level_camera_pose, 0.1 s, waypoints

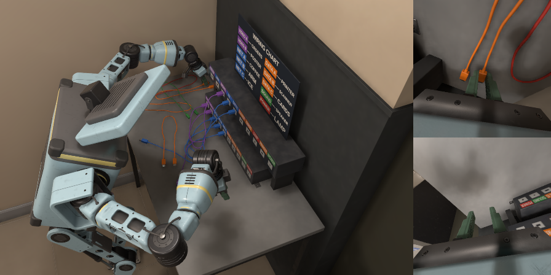R 80 1195 833, 34 94 5, -13 -1 99, 34. L 4 1371 1669, 36 93 8, -50 13 85, 16. Base. Camera 1388, 1 74 68, 100 -1 0
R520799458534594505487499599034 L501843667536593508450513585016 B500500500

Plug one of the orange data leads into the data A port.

L501839667536593508450512586000
